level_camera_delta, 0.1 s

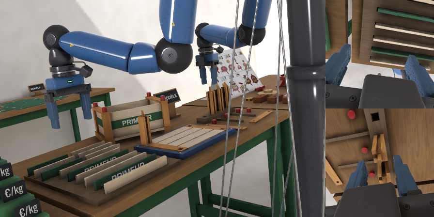R 183 223 1640, 0 100 0, -74 0 68, 46. L -281 194 1001, 0 100 0, 69 0 73, 94. Base. Camera 383, -2 19 98, 99 13 0

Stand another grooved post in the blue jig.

R500516500500501500500 L500500500 B500500500
